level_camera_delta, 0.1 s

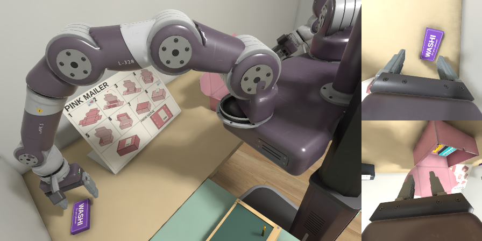R 327 446 896, -77 62 13, -17 0 -99, 40. L -388 528 329, 1 100 0, -95 1 -31, 82. Base. Camera 605, -10 64 77, 99 15 0

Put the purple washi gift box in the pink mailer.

R501500500 L483527481500501501498 B500500500
